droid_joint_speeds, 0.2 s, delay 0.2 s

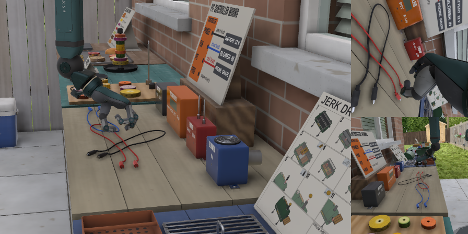R joints 51 59 122 -50 -37, 364 -384 75, -11 -45 -89, 93 -36 7, 12, tips 17 28 106, 17 66 107, 6 43 75. Torso joints 788. Base. Camera -381 -1611 514, 59 77 -26, 80 -61 1

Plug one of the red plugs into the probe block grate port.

[0.20, 0.14, -0.20, 0.07, 0.00, 0.87, 0.000, 0.000, 0.000, 0.000, 0.000, 0.000, 0.000, 0.000, 0.000, 0.000, 0.000, 0.000, 0.00]
